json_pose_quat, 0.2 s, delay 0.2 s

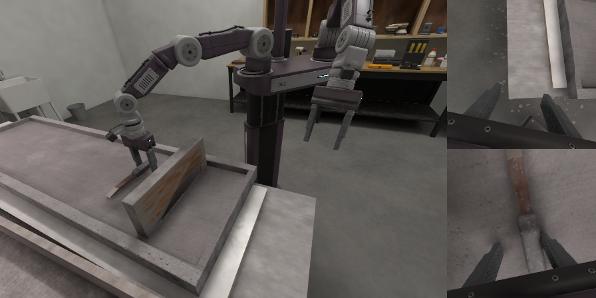R 149 -701 69, 1 -2 -100, -72 -69 0, 66. L 471 -195 224, 22 -36 -91, -86 -51 0, 70. Camera 832 -608 540, -79 26 -56, 35 93 -7
{"right": {"position": [0.149, -0.701, 0.069], "rotation": [0.006, 0.920, -0.392, 0.010], "gripper": 0.066}, "left": {"position": [0.471, -0.195, 0.224], "rotation": [0.106, 0.847, -0.486, 0.189], "gripper": 0.070}}

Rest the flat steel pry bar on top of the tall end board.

{"right": {"position": [0.148, -0.722, 0.072], "rotation": [0.034, 0.917, -0.391, 0.074]}, "left": {"position": [0.471, -0.194, 0.224]}}
